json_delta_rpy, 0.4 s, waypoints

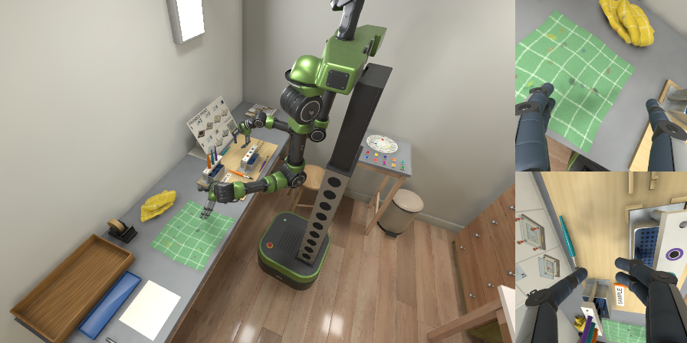R 528 -47 936, 22 19 -96, -97 -4 -23, 39, tips 0 -28 146, 12 28 146, -12 28 146. L 400 461 950, 47 16 -87, 54 -83 13, 126, tips 0 75 145, 12 -74 147, -12 -74 147. Base. Camera -166 1011 1906, 33 -64 -69, -87 -50 4

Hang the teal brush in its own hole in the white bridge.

{"right": {"position": {"x": 84.4, "y": -16.6, "z": -49.5}, "rotation": {"roll": -1.1, "pitch": -15.7, "yaw": -1.9}, "grip": 0.30, "thumb": {"thumb_x": 0.0, "thumb_y": 0.1, "thumb_z": 0.0}, "index": {"index_x": 0.0, "index_y": 0.2, "index_z": 0.0}, "middle": {"middle_x": 0.0, "middle_y": 0.0, "middle_z": -0.1}}, "left": {"position": {"x": -0.3, "y": 0.0, "z": 0.2}}}
